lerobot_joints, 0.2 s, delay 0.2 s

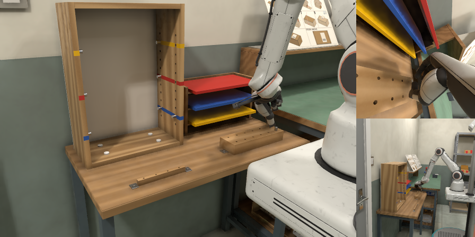R joints 20 37 123 -145 47 119, 567 -319 63, -5 -48 -88, 84 -49 22, 4, tips 25 48 154, 26 85 156, 9 62 105, -14 57 94, -30 56 84. Torso joints 515. Base. Camera -181 561 480, 80 -49 -35, -52 -85 0
{"j1.pos": 20.4, "j2.pos": 36.8, "j3.pos": 123.2, "j4.pos": -145.5, "j5.pos": 46.8, "j6.pos": 119.1, "grip.pos": 3, "thumb_x.pos": 24.9, "thumb_y.pos": 48.3, "thumb_z.pos": 154.3, "index_x.pos": 25.6, "index_y.pos": 84.6, "index_z.pos": 156.4, "middle_x.pos": 8.9, "middle_y.pos": 62.0, "middle_z.pos": 105.0, "ring_x.pos": -13.7, "ring_y.pos": 57.4, "ring_z.pos": 93.5, "little_x.pos": -30.4, "little_y.pos": 55.6, "little_z.pos": 84.4, "t1.pos": 515.0, "forward.pos": 0.0, "left.pos": 0.0, "turn_left.pos": 0.0}

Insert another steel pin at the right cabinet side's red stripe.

{"j1.pos": 20.5, "j2.pos": 38.5, "j3.pos": 122.5, "j4.pos": -147.2, "j5.pos": 47.4, "j6.pos": 120.2, "grip.pos": 3, "thumb_x.pos": 25.0, "thumb_y.pos": 48.3, "thumb_z.pos": 154.3, "index_x.pos": 25.5, "index_y.pos": 84.6, "index_z.pos": 156.4, "middle_x.pos": 8.9, "middle_y.pos": 62.2, "middle_z.pos": 105.1, "ring_x.pos": -13.8, "ring_y.pos": 57.2, "ring_z.pos": 94.4, "little_x.pos": -30.1, "little_y.pos": 55.6, "little_z.pos": 85.1, "t1.pos": 515.1, "forward.pos": 0.0, "left.pos": -0.1, "turn_left.pos": 0.0}
